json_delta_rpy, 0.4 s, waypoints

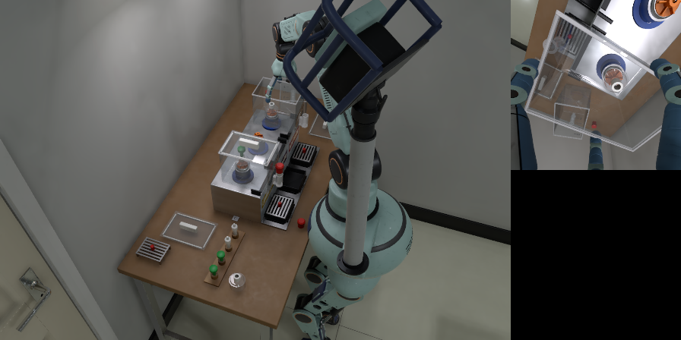R 341 -409 1052, -1 0 -100, 100 0 -1, 139, tips 0 -78 148, 67 39 147, -67 39 147. Base. Camera -87 936 2078, 26 -64 -72, -93 -36 -2

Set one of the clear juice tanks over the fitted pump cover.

{"arm": {"position": {"x": -0.7, "y": 0.2, "z": -32.3}, "rotation": {"roll": 0.0, "pitch": -0.2, "yaw": 0.0}, "grip": 0.88, "thumb": {"thumb_x": 0.0, "thumb_y": 13.3, "thumb_z": 3.1}, "index": {"index_x": -29.0, "index_y": -11.2, "index_z": 5.0}, "middle": {"middle_x": 29.0, "middle_y": -10.4, "middle_z": 5.0}}, "base": {"forward": 0.1, "left": 0.1, "turn_left": 0.0}}
